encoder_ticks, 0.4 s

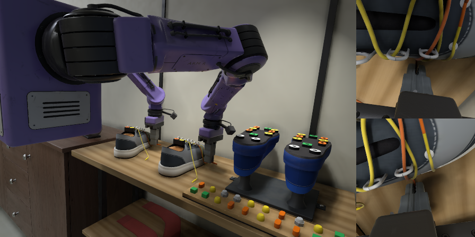R joints 98 30 56 80 -56 -74 -22, 568 -182 835, 0 0 -100, 100 -6 0, 4. L joints 115 -2 19 74 -11 -51 149, 573 116 835, 0 0 -100, 95 30 0, 4. Torso joints 753. Base. Camera -131 -578 1124, 77 61 -17, 63 -78 5
3167,2394,2691,2957,1416,1206,1796,4,3355,2021,2268,2895,1926,1464,3749,4,753,0,0,2048

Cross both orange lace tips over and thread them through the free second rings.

3326,2399,2633,3045,1496,1235,2338,0,3468,2122,2366,2995,1772,1356,3362,0,752,0,0,2048
